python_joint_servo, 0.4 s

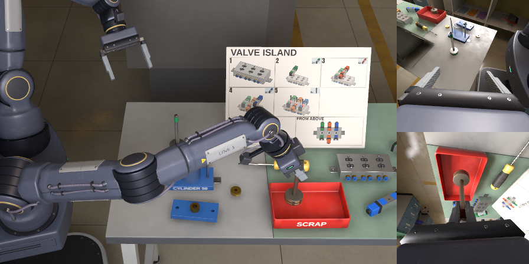R joints 22 62 55 46 -77 63 20, 759 -291 942, 53 -4 -85, 7 100 0, 11. L joints 22 11 1 109 33 65 59, 410 210 978, 16 -74 -65, -98 -16 -6, 110. Torso joints 453. Base. Camera 245 -1216 2037, 19 71 -68, 97 -26 0
right.servo_j([0.379, 1.077, 0.961, 0.804, -1.337, 1.093, 0.357])
right.gripper.move(0.011)
left.servo_j([0.382, 0.193, 0.012, 1.908, 0.578, 1.132, 1.028])
left.gripper.move(0.110)
torso.move(0.453)
base.move(0.000, 0.000, 0.000)

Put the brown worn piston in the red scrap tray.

right.servo_j([0.408, 1.110, 0.924, 0.859, -1.354, 1.018, 0.398])
right.gripper.move(0.040)
